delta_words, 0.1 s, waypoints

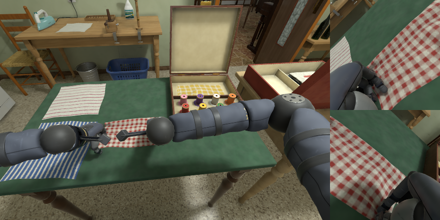R -44 504 341, 0 100 2, -15 -2 99, 0, tips 14 39 125, 17 51 125, 6 45 63, -10 43 56, -22 42 51. L -242 506 321, 1 100 2, -3 2 -100, 27, tips 15 -16 123, 15 -73 125, 6 -43 74, -10 -40 66, -21 -39 59. Base. Head 2 45. Camera 1320, 0 71 71, 100 0 0

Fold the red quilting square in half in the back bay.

R right 1 down 1 away 1 tipaway 1t503522492i502480492m500499501r500500500l500500500 L right 0 tipaway 1 close 3t500498502i500501500m500500500r500500500l501500501 B500500500 E497503
